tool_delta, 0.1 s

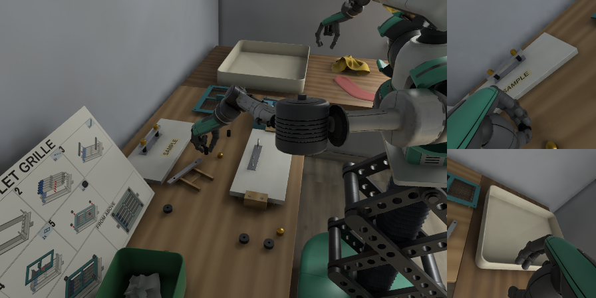R 422 416 1341, 0 100 0, -73 0 68, 34, tips 15 22 124, 24 72 125, 7 71 125, -10 40 66, -22 39 60. L -52 596 856, 0 100 0, 96 0 -28, 5, tips 16 -35 124, 23 -53 125, 7 -58 126, -10 -41 61, -21 -40 55. Camera 638, 0 57 82, 100 0 0

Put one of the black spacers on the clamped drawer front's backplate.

R500500499500500500500t500500500i500500500m500500500r500500500l500500500 L491539476499500500495t500496499i500500500m500503499r500500500l500500500
